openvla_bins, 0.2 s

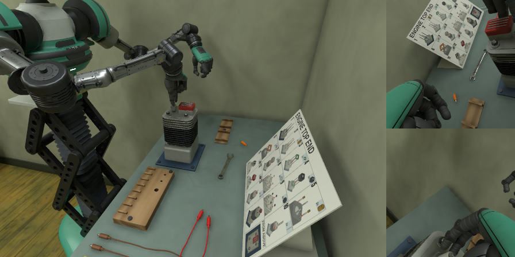R -77 -109 854, 1 87 49, 3 -49 87, 17, tips 15 31 124, 24 63 125, 7 63 125, -10 40 66, -21 39 59. L 34 -239 1036, 1 86 51, -56 -42 71, 10, tips 18 -29 106, 18 -64 108, 7 -44 74, -10 -40 66, -21 -39 59. Base. Camera 582, -1 -87 -49

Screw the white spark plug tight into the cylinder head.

128 129 128 126 53 87 46 128 128 128 128 128 128 128 128 128 128 128 128 128 128 128 128 128 128 128 128 128 27 128 128 128 128 128 128 128 128 128 128 128 128 128 128 128 128 128 128
